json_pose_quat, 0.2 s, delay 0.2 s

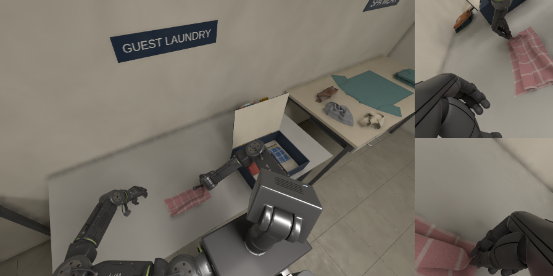R 479 -62 31, -11 2 -99, 97 -23 -11, 0, tips 12 36 105, 19 43 106, 3 43 107, -11 39 102, -23 40 92. L 496 289 152, 0 -1 -100, -43 90 -1, 34, tips 13 -16 105, 18 -63 105, 3 -63 105, -10 -63 102, -23 -64 91. Base. Camera 29 197 1116, 55 -32 -77, -46 -89 5
{"right": {"position": [0.479, -0.062, 0.031], "rotation": [0.044, -0.782, -0.621, 0.037], "gripper": 0.000, "thumb": [0.012, 0.036, 0.105], "index": [0.019, 0.043, 0.106], "middle": [0.003, 0.043, 0.107], "ring": [-0.011, 0.039, 0.102], "little": [-0.023, 0.040, 0.092]}, "left": {"position": [0.496, 0.289, 0.152], "rotation": [0.000, 0.222, -0.975, 0.004], "gripper": 0.034, "thumb": [0.013, -0.016, 0.105], "index": [0.018, -0.063, 0.105], "middle": [0.003, -0.063, 0.105], "ring": [-0.010, -0.063, 0.102], "little": [-0.023, -0.064, 0.091]}, "base": [0.000, 0.000, 0.000]}

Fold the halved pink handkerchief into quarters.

{"right": {"position": [0.489, -0.056, 0.061], "rotation": [-0.021, -0.765, -0.643, -0.017], "thumb": [0.014, 0.050, 0.100], "index": [0.017, 0.035, 0.103], "middle": [0.004, 0.038, 0.104]}, "left": {"index": [0.018, -0.063, 0.106]}}
